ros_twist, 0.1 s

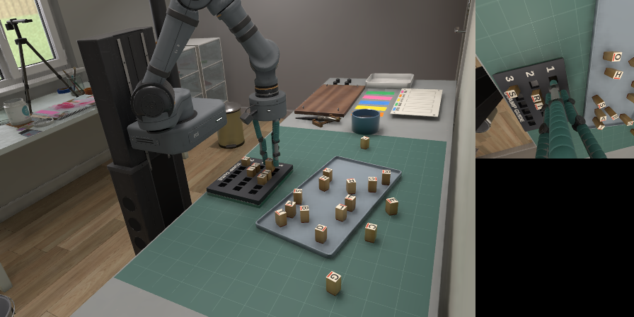R 373 39 66, 0 -1 -100, 89 45 0, 24. Base. Camera 791 -808 546, -48 76 -44, 87 48 -11

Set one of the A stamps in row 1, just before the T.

twist: {linear: {x: 0.000, y: 0.000, z: 0.000}, angular: {x: 0.00, y: 0.00, z: 0.00}}
gripper: {position: 0.014}
cmd_vel: {linear: {x: 0.000, y: 0.000}, angular: {z: 0.00}}
